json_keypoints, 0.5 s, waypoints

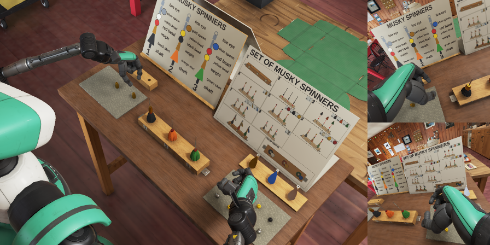R 490 -264 155, 12 81 -58, 99 -15 1, 11, tips 18 28 106, 18 65 107, 6 43 74, -10 40 66, -22 39 60. L 544 227 144, 2 -30 -95, -100 -8 1, 14, tips 15 -26 125, 15 -67 125, 7 -43 74, -10 -40 66, -21 -39 60. Base. Camera -10 -590 1181, 42 43 -80, 72 -69 1
{"right": {"points": [475.0, -360.9, 223.8, 474.4, -261.7, 154.5, 505.1, -266.2, 154.8], "thumb": [17.5, 28.1, 106.1], "index": [17.5, 65.1, 107.5], "middle": [6.1, 43.4, 74.4], "ring": [-10.0, 40.2, 66.0], "little": [-21.5, 39.1, 59.6]}, "left": {"points": [542.1, 263.5, 258.2, 527.5, 226.0, 143.8, 561.4, 228.8, 143.7], "thumb": [15.3, -26.2, 124.6], "index": [15.0, -67.4, 125.5], "middle": [6.7, -43.1, 73.6], "ring": [-10.2, -39.9, 66.2], "little": [-21.2, -38.9, 59.6]}, "base": [0.0, 0.0, 0.000]}

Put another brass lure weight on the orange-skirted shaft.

{"right": {"points": [475.1, -361.1, 223.7, 474.6, -261.9, 154.4, 505.2, -266.4, 154.6], "thumb": [17.5, 28.0, 106.1], "index": [17.5, 64.3, 107.5], "middle": [6.0, 43.5, 74.6], "ring": [-10.1, 40.5, 66.6], "little": [-20.9, 39.1, 60.3]}, "left": {"points": [554.0, 314.6, 167.7, 539.2, 277.0, 53.4, 573.4, 279.8, 53.2], "thumb": [15.4, -26.1, 124.6], "index": [15.4, -67.6, 125.4], "middle": [5.8, -43.0, 73.6], "ring": [-10.3, -40.0, 66.1], "little": [-20.8, -38.8, 59.7]}, "base": [0.0, 0.1, 0.000]}
